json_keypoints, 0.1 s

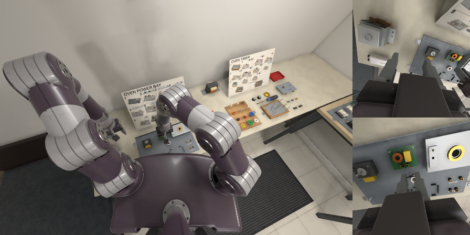R 351 69 84, 1 -1 -100, 35 -94 1, 19. L 309 328 207, 1 0 -100, 47 -88 0, 59. Base. Camera 32 2 903, 48 0 -87, -1 -100 0
{"right": {"points": [350.5, 69.5, 203.6, 344.3, 86.8, 83.4, 358.0, 50.5, 83.7]}, "left": {"points": [307.9, 327.6, 327.1, 327.2, 293.2, 207.2, 290.2, 362.7, 207.1]}, "base": [0.0, 0.0, 0.000]}

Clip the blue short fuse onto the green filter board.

{"right": {"points": [348.4, 89.5, 184.9, 345.4, 99.3, 64.9, 352.4, 80.6, 64.9]}, "left": {"points": [308.0, 327.6, 326.9, 327.2, 293.2, 206.9, 290.2, 362.7, 206.9]}, "base": [0.0, 0.1, 0.000]}
